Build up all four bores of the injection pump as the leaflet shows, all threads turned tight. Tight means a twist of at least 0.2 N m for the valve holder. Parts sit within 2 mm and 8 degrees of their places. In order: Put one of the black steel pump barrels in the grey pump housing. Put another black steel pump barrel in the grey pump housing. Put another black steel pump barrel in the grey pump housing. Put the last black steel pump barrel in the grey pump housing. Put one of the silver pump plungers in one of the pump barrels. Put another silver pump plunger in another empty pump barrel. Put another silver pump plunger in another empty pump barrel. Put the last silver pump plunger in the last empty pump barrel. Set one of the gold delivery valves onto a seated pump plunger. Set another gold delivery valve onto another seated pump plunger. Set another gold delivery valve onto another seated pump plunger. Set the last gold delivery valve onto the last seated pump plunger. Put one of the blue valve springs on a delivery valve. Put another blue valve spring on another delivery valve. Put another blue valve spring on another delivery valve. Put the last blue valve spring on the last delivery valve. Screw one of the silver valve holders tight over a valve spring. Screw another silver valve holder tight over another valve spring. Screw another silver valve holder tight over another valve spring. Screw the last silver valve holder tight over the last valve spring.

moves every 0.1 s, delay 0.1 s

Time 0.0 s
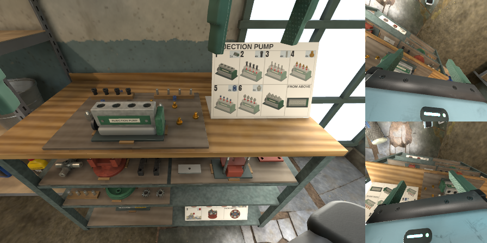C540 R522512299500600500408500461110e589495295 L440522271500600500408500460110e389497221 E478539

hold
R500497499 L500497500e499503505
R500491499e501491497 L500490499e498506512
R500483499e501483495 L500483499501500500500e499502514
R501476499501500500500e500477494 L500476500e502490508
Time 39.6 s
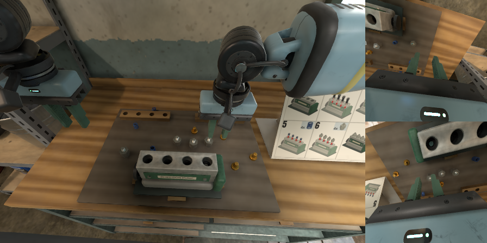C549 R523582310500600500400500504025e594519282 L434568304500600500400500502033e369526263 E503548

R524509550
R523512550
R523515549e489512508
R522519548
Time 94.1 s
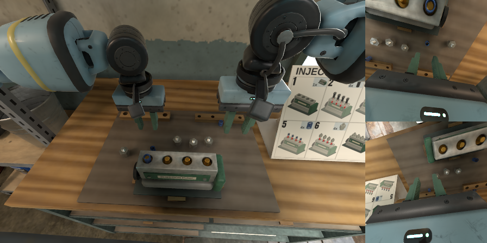C549 R528570302501600500400501504031e601513276 L472585318500600499400500503031e400528289 E503548

R454516510e458503520 L494514551e516508507
R454517510e456504518 L494515551
R455518510e456507516 L494516551
R455520510e456511514 L495519550
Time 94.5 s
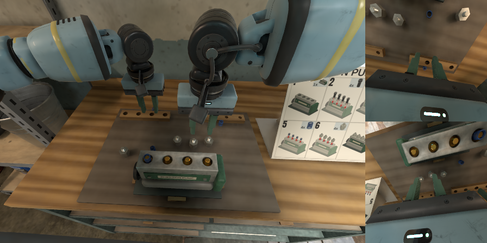C549 R508577307501600500400501504031e583514285 L469590340500600499400500503031e407532293 E503548

R456521511e457512511 L495523548
R457522510 L495526543
R458524510 L497526530
R460528509 L499525516
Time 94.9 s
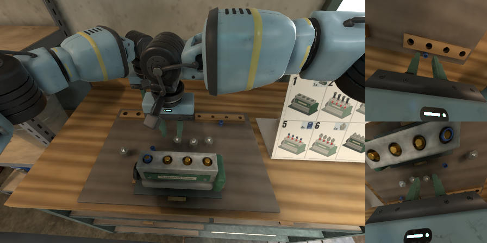C549 R488586311501600500400501504031e564520290 L466600359500600499400500503031e419539297 E503548

R464532508 L500515507
R470534507
R482531504
R492525502
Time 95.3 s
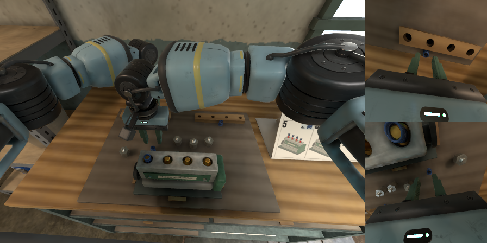C549 R474600314502600500400502504031e547530291 L466605362500600499400500503031e424543298 E503548

R498515501
hold
R500500500
L500500500
R500501500
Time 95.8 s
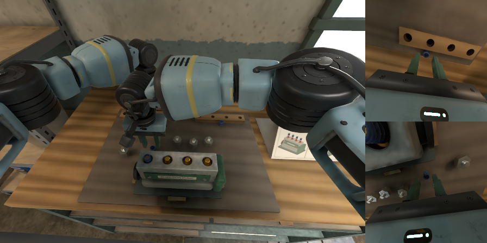C549 R473606314501600501400501504031e544534291 L466605362500600500400500503031e424543298 E503548

R500507500
R500514500
R499514500
R500510500
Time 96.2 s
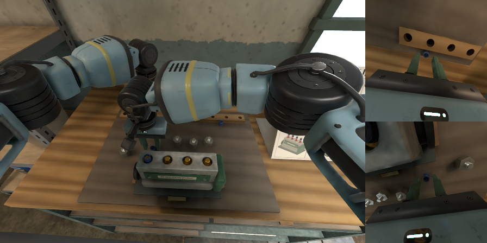C549 R473610314501600501400501504031e544536291 L466605362500600500400500503031e424543298 E503548

R500506500
hold
hold
R500499501500501501469
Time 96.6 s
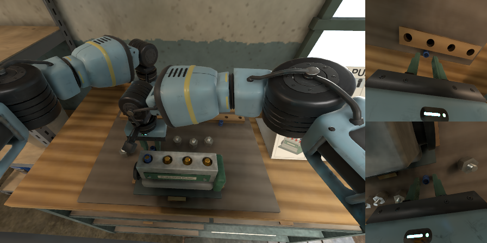C549 R473612314501600501400501504031e543538291 L466605362500600500400500503031e424543298 E503548

hold
R500500500500500500500
hold
hold
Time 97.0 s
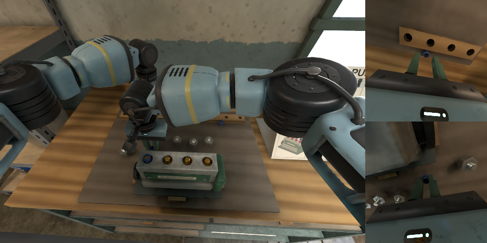C549 R473612314501600501400501504016e543538291 L466605362500600500400500503031e424543298 E503548

hold
R501485500
R502469498e504478499
R507457495
R512453490
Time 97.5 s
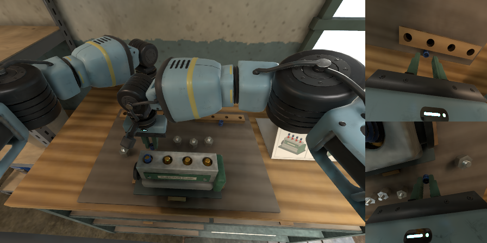C549 R473605314501600501400500504016e544533291 L466605362500600500400500503031e424543298 E503548

R519454485
R525459479
R530466474
R534473471
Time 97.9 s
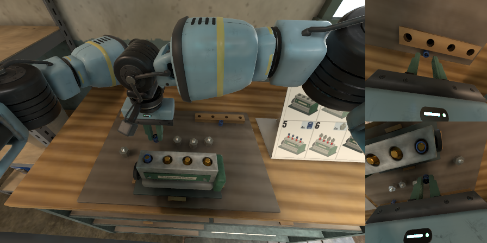C549 R481586308500600501400500504016e555520290 L466605362500600500400500503031e424543298 E503548

R537481469
R537489469e538486491
R529500476e529493493
R519507484e519499496
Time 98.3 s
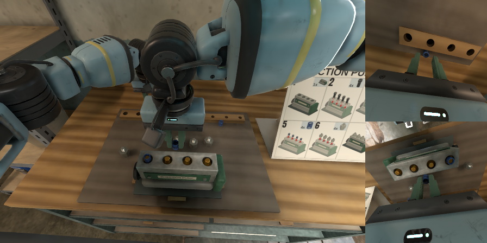C549 R498576294500600502400500504016e575512286 L466605362500600500400500503031e424543298 E503548

R509508492
hold
hold
R500500500
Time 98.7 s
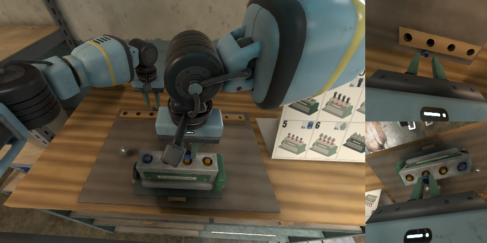C549 R501578291500600501400500504016e577512286 L466605362500600500400500503031e424543298 E503548

L500501500
R500504500 L500508500
R500508500 L500514501
R500510500 L500515501
R500511500 L500511501
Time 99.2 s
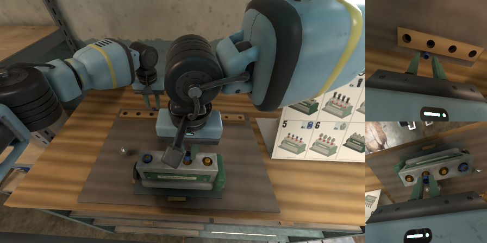C549 R501580291500600501400500504016e577513286 L466608362500600499400500503031e424545298 E503548

R500510500
R500508500
R500505500
L500500499
